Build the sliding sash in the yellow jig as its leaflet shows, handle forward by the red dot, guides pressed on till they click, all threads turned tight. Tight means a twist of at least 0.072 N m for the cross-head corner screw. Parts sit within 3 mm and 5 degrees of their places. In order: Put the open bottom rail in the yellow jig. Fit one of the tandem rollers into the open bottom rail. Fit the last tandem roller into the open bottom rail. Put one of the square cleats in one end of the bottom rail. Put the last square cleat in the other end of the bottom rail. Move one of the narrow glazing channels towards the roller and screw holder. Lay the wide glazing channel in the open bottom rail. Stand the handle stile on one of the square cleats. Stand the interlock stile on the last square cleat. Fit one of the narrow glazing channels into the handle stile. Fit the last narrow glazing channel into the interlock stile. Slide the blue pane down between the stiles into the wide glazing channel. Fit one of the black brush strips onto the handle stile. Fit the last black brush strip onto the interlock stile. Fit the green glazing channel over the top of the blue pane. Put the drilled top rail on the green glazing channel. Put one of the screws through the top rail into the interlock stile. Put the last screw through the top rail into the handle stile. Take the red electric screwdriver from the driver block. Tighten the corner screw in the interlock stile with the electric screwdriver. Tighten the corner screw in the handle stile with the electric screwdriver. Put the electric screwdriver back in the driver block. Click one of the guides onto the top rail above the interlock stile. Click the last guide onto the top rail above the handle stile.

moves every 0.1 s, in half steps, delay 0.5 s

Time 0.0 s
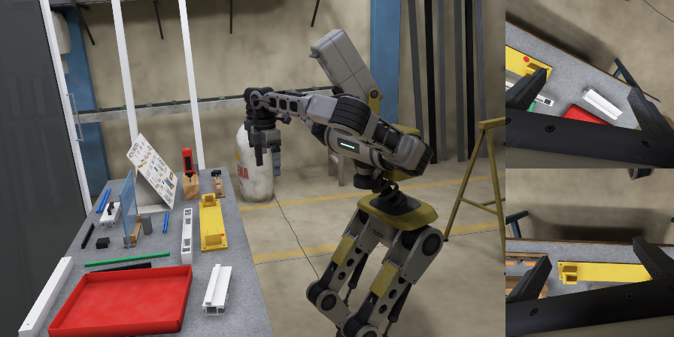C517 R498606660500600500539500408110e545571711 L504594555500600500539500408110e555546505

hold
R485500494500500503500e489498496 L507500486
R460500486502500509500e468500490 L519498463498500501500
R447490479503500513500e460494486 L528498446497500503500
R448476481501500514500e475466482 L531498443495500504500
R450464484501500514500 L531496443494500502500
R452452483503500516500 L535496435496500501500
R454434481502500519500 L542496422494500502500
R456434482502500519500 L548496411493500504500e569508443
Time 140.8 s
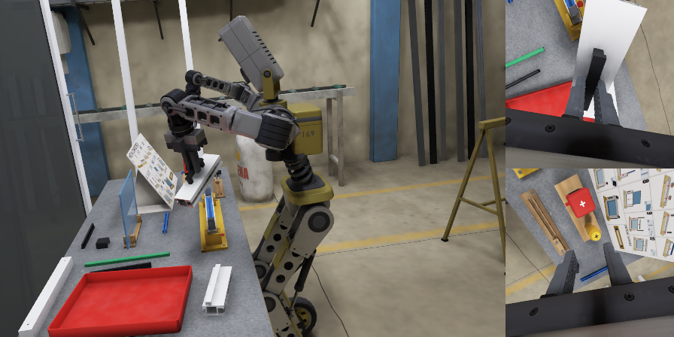C517 R424588713480598499402480504037e482560760 L449587551510597523590501457013e506551508

R515484389471492493500e461480475 L478496583514468499500
R515484389470490491500e459482472 L480496579514470499500
R514482388470490491500e457486470 L481498575513472497500
R513482390470492491500e456486466 L484498560512478498500
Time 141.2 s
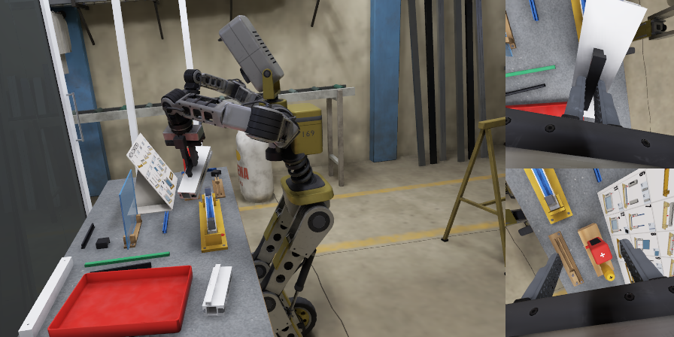C517 R427585689484596476401484501078e475555756 L444587569505594534598502480013e500546511

R513482390470492491500e457488463 L489496540508486501500
R515482389470492491500 L495498519504492502500
R515482392471492493500
R513482396472492492500
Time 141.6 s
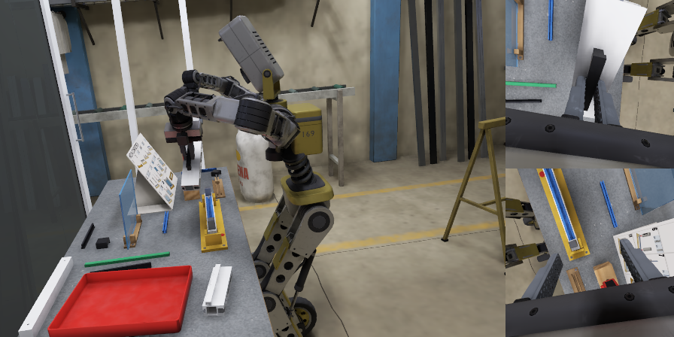C517 R430581665492589456401490498078e465551750 L440587587498590543600501503013e493541515

R514484403472492492500
R510486421476494493500
R505490447483496496500e479498471
R503494472e490496485
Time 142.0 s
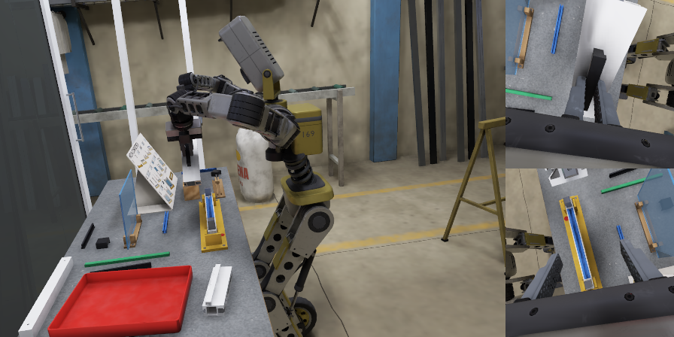C517 R433578641501578438400496493078e455549741 L438587594494588546599500512013e492540517

L500498500
hold
hold
R500512487
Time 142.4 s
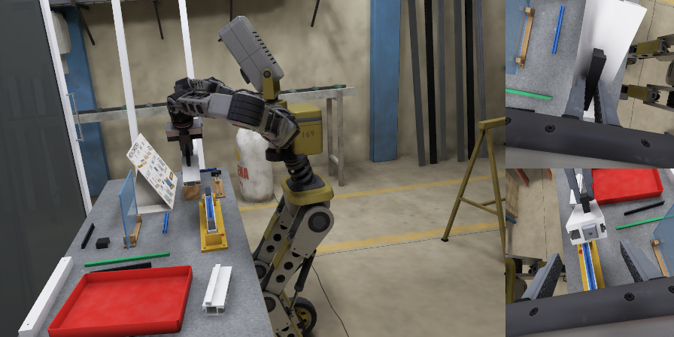C517 R436574623509566425401500488078e448549732 L438587594494588546599500512013e492540517

R501526473
R503530466501498502500
R503528466
R505526468
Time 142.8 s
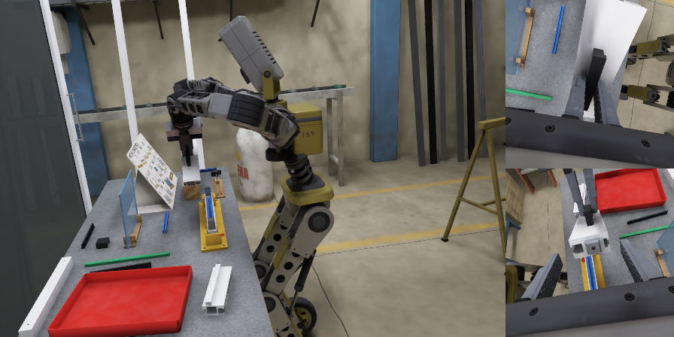C517 R436574620509564424401500488078e447549732 L438586594494588546599500512013e492540517

R504524473
R503514485
hold
hold
